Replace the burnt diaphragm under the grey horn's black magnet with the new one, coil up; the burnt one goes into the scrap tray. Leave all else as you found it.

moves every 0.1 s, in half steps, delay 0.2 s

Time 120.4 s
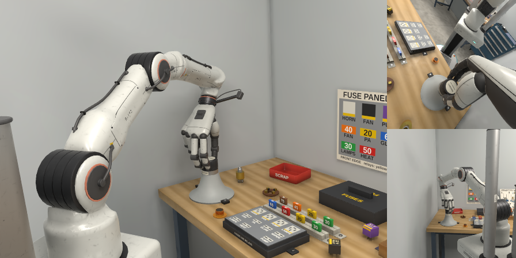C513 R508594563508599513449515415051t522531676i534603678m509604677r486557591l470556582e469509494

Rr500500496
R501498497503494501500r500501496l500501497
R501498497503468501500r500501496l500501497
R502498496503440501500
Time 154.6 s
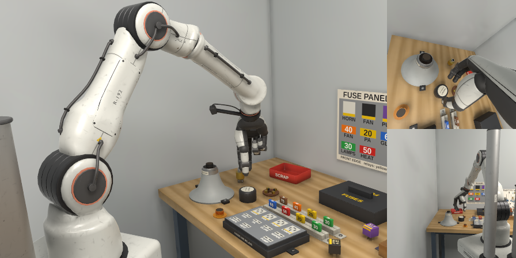C513 R537598548498599485513515598063t521524677i534608678m509608678r486559584l469557577e471482460

R398484547513498499500r500500503l501500503
R410498540512500500500l501500502
R428502532511500499500r500499502l501500502
R459510516507500501500
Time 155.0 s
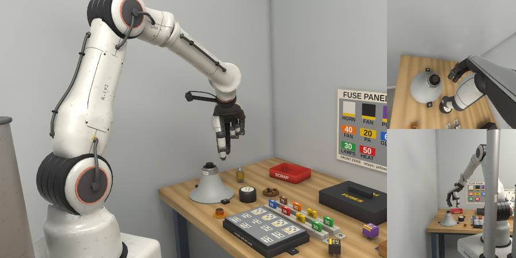C513 R518585558500600495513505599061t521525677i534608678m509608678r486558591l469556583e459475456

R484516504
R497512499
hold
hold
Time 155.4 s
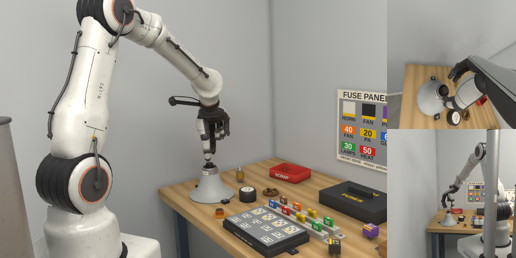C513 R508587563500600499513501599061t521525677i534608678m509608678r486557593l470556585e455474455

hold
R501502497502500499500t500506500i500494500m500494500
R501506497t500511500i500489500m500488500
R500510496t500512500i500488500m500488500
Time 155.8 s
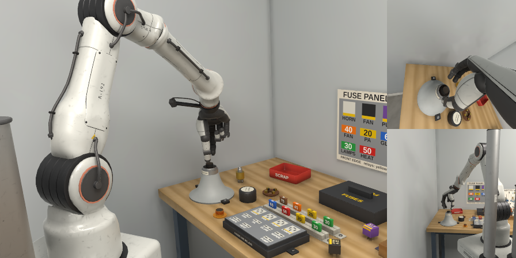C513 R508588563500600500513500599061t521525677i534608678m509608678r486557593l470556585e456474456

R501510497t500510500i500495500m500494500
R501510497t500503500i500495500m500496500
R499508498t500503500
R499508498t501507498i499495499m500495498r500500499l500500499
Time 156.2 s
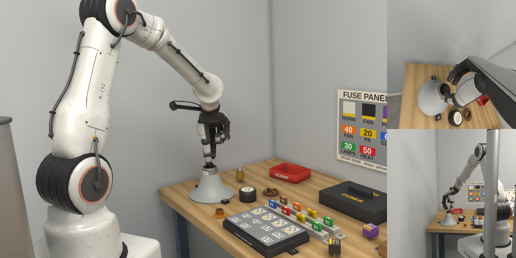C513 R508591563500600500513500599036t521538677i534596678m509595678r486557593l470556585e456475456

R499508498t500501500i500499500m500499500r500500501l500499500
R499510498l500500501
R498510497t499497501l500500501
R498510497t500499500
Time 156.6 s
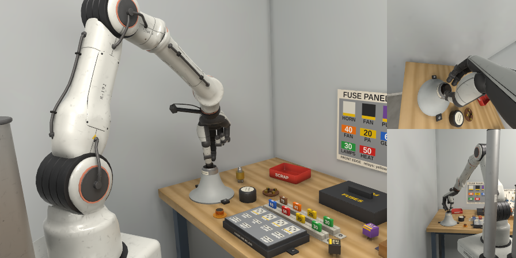C513 R508593563500600500513500599029t522542676i533592678m509592678r486557593l470555584e457475457

R501510497
R501510497
R499510498
R498498497
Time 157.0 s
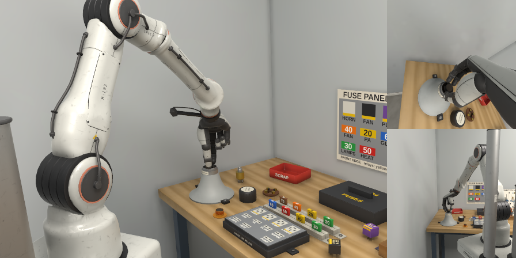C513 R508595563500600500513500599031t521540676i534593678m509592678r486557594l469555585e458476458

hold
Rm501501501
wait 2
R499498498m500501500
Rt500504500i500495500m500495500
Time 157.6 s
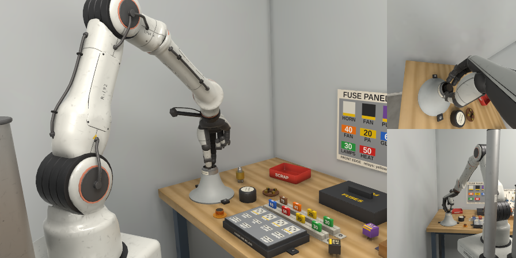C513 R508595563500600500513500599031t521540676i534593678m509592678r486557594l469555585e457476458

hold
Rt500504500i500494500m500499500
Rt500504500i500494500
Ri500499500
Rt499500500
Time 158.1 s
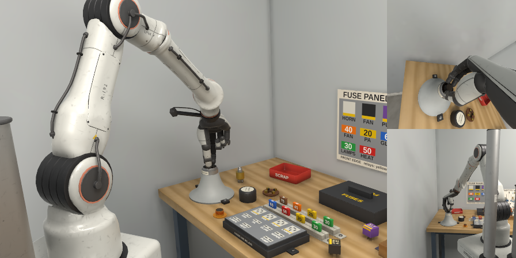C513 R508595563500600500513500599023t522544676i534588679m509589678r486557594l469555585e458476458

Rt500502499i499496498m500497499r500500498l501500499
Rt500505499i499494499m500496499r500500496l501501496
Rt501505499i499494499r500500496
Rr500500496l501501496
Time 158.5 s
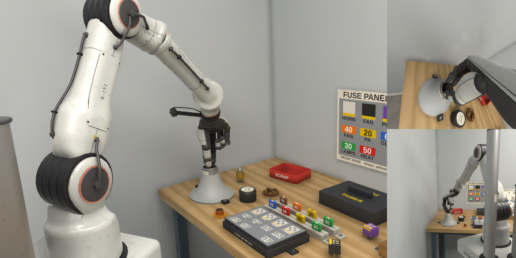C513 R508595563500600500513500599022t521546676i534588679m509589678r486557593l470555584e458476458

R501494497i499494498r500500496l501501496
R501480497r500500496
R509464500502500499500t500505499m499497499r499501496l500500497
R529450507502496496500r499501496l500500497
